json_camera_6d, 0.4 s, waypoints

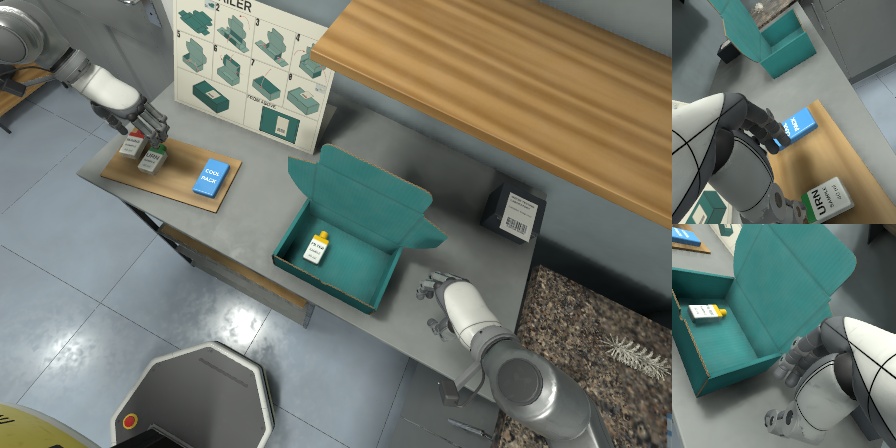R 171 156 584, -13 31 94, -13 -95 30, 34, tips 14 25 134, 25 76 135, 7 76 135, -12 76 131. L -434 -194 701, -11 39 91, -96 -27 0, 64, tips 12 -11 134, 25 -91 135, 6 -91 135, -11 -91 131. Base. Camera 738, 12 -39 -91
{"right": {"position": [0.171, 0.156, 0.584], "rotation": [-0.982, 0.084, -0.167, -0.132, -0.946, 0.298], "gripper": 0.034, "thumb": [0.014, 0.025, 0.134], "index": [0.025, 0.076, 0.135], "middle": [0.007, 0.076, 0.135], "ring": [-0.012, 0.076, 0.131]}, "left": {"position": [-0.434, -0.194, 0.701], "rotation": [-0.245, 0.879, -0.410, -0.963, -0.268, -0.001], "gripper": 0.064, "thumb": [0.012, -0.011, 0.134], "index": [0.025, -0.091, 0.135], "middle": [0.006, -0.091, 0.135], "ring": [-0.011, -0.091, 0.131]}, "base": [0.000, 0.000, 0.000]}

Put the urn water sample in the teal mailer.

{"right": {"position": [0.172, 0.155, 0.584], "rotation": [-0.983, 0.085, -0.166, -0.131, -0.946, 0.297], "gripper": 0.034, "thumb": [0.014, 0.025, 0.134], "index": [0.025, 0.076, 0.135], "middle": [0.007, 0.076, 0.135], "ring": [-0.012, 0.076, 0.131]}, "left": {"position": [-0.450, -0.156, 0.793], "rotation": [-0.272, 0.868, -0.415, -0.955, -0.297, 0.003], "gripper": 0.064, "thumb": [0.012, -0.010, 0.134], "index": [0.025, -0.091, 0.135], "middle": [0.006, -0.090, 0.135], "ring": [-0.011, -0.091, 0.131]}, "base": [0.000, 0.000, 0.000]}
